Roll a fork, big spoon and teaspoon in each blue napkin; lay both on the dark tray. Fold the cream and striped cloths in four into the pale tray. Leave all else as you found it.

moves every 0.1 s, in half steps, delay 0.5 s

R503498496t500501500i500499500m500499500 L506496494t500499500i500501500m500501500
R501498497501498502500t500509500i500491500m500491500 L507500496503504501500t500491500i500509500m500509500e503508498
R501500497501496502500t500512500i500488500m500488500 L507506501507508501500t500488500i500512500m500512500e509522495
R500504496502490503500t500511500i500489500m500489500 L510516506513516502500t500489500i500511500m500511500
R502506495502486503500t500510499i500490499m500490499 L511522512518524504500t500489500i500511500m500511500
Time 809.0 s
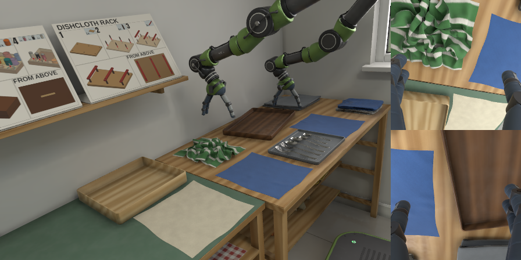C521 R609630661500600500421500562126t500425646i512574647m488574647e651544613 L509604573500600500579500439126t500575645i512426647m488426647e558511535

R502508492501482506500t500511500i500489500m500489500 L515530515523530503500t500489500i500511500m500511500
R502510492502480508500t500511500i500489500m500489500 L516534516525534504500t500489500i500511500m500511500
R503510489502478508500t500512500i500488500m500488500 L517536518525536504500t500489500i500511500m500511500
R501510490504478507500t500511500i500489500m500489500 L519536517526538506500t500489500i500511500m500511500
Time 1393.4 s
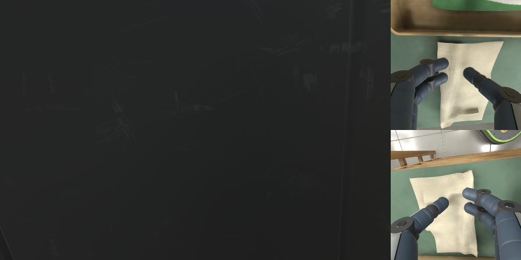C521 R480633430508599508429511431019t500481646i512518647m488518646e525593354 L436633471508599508571489570020t500519646i512482646m488482647e435593370

B526448560
B529444566
B532440570
B533437573
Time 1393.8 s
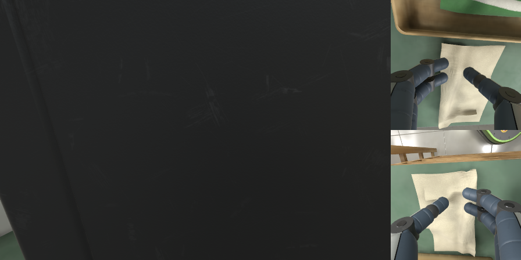C521 R481633432507599509434511426019t500481646i512518647m488518646e532593359 L434633470507599508566489574020t500519646i512482646m488482647e440593370

B534435575
B535434576
B535435575
B534437574
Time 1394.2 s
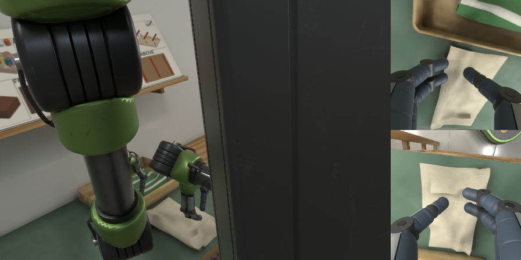C521 R483633438506599510447511416019t500481646i512518647m488518646e544593374 L430633468505599510553489584020t500519646i512482646m488482647e452593369

B532439571
B530443567
B527447561
B524453554
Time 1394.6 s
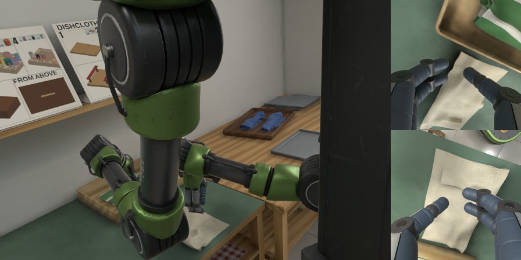C521 R484633446503599511466511407019t500481646i512518647m488518646e557593397 L426633464503599510534489593020t500519646i512482646m488482647e468593373

B520459547
B516466539
B512474530
B508482520
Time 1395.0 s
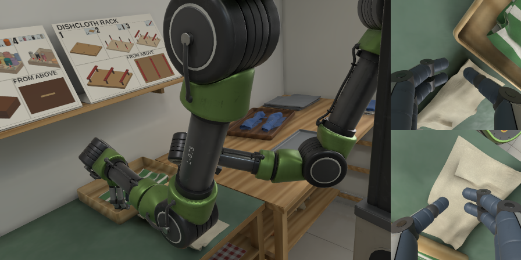C521 R483633454501599511486511402019t500481646i512518647m488518646e564593420 L423633460501599511514489598020t500519646i512482646m488482647e482593378

B504491511
hold
hold
hold
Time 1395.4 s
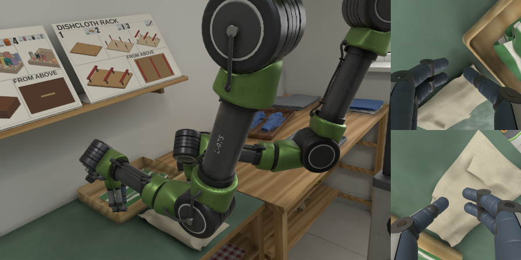C521 R481633459499599511500511401019t500481646i512518647m488518646e567593437 L421633457500599511500489599020t500519646i512482646m488482647e491593384

hold
hold
hold
hold
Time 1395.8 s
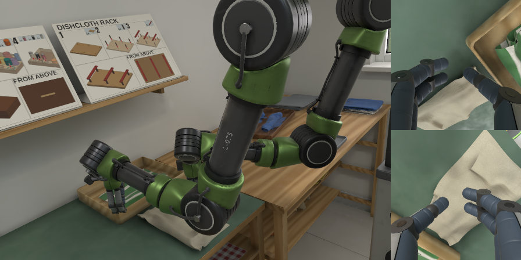C521 R481633460499599511504511401019t500481646i512518647m488518646e567593442 L420633455499599511496489599020t500519646i512482646m488482647e494593386

hold
R502498499t500499500i500501500
R501498502500494500500t500491500i500509500m500508500
R498498505497488499500t500487500i500513500m500513500
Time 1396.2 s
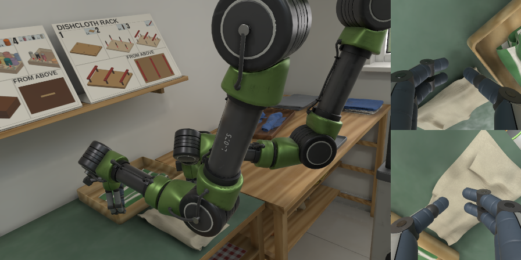C521 R480633459499599511504511401019t500481646i512518647m488518646e567593441 L420633455499599511496489599020t500519646i512482646m488482647e494593386

R498498508497478499500m500511500
R495498512496472497500
R493496513496464497500
R493496516495462498500
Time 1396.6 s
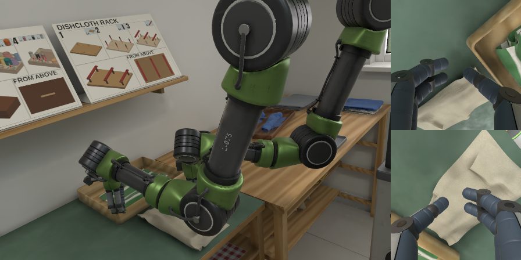C521 R480633459499599511504511401020t500481646i512518647m488518646e567593441 L420633455499599511496489599020t500519646i512482646m488482647e494593386

R491496517495460498500
R491496517495458498500
R491496517495458498500
R491496517495458498500
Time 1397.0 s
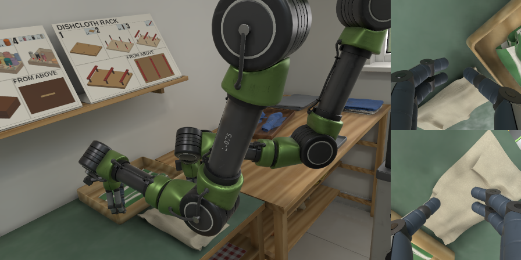C521 R480633460499600510513510401044t500469646i512530647m488530647e568593442 L420633455499599511496489599020t500519646i512482646m488482647e494593386

R491496517495458498500
R491496517495458498500
R492496514495460498500
R492496514495464498500
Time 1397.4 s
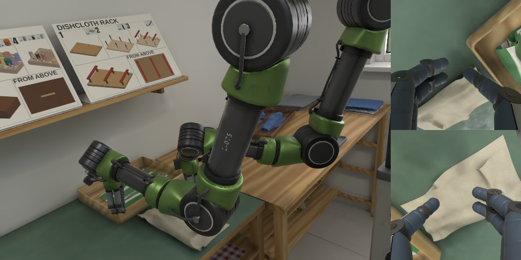C521 R478633463499600507534507406045t500468646i512531647m488531647e570594444 L420633455499599511496489599020t500519646i512482646m488482647e494593386

R492496511497470499500
R496496509497476499500
R498498505
R501498502498492501500
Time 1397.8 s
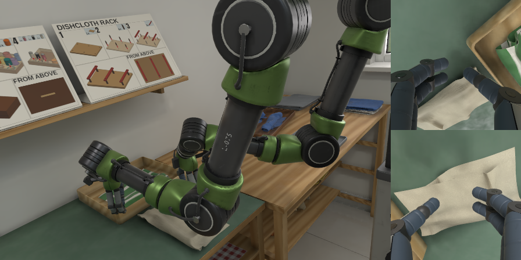C521 R476632465499600503555503417045t500468646i512531647m488531647e571594445 L420633455499599511496489599020t500519646i512482646m488482647e494593386

hold
R503498501
hold
hold
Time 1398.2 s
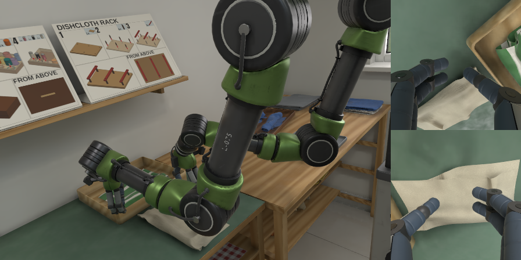C521 R474632467500600501569501428045t500468646i512531647m488531647e571594447 L420633455499599511496489599020t500519646i512482646m488482647e494593386

hold
L502498499499502503500
L499498498498504505500
L496500497499506510500
